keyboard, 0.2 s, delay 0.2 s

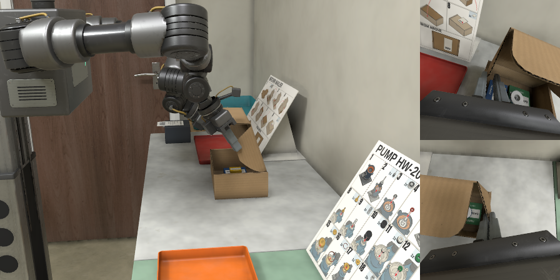R 69 365 1166, 53 84 11, 36 -11 -92, 2. L 51 386 1409, 82 57 10, 17 -6 -98, 15. Base. Camera 536, 0 28 96, 100 2 0

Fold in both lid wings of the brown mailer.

R> x2 L> d1 r5 s2 k1 e1 j7 x1
